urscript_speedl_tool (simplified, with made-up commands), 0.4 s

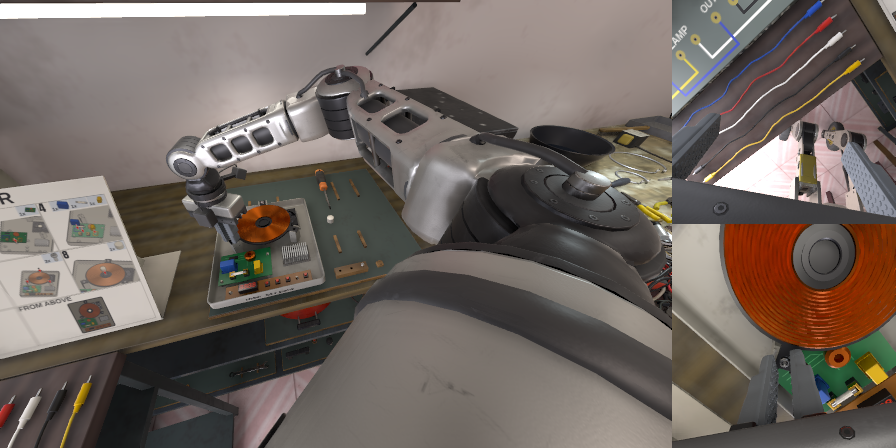R -256 407 364, 0 100 0, 97 0 -24, 13. L -468 202 -90, 0 100 0, 62 0 79, 110. Base. Head -52 45. Camera 1283, 0 71 71, 100 0 0

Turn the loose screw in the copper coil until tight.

right: speedl(in_tool([-0.001, 0.001, 0.000, 0.00, 0.00, -0.01]), a=5)
right: rq_move(240)
left: speedl(in_tool([0.000, 0.000, 0.000, 0.00, 0.00, 0.00]), a=5)
left: rq_move(0)
set_base([0.000, 0.000, 0.000])
set_head([0.00, 0.00])
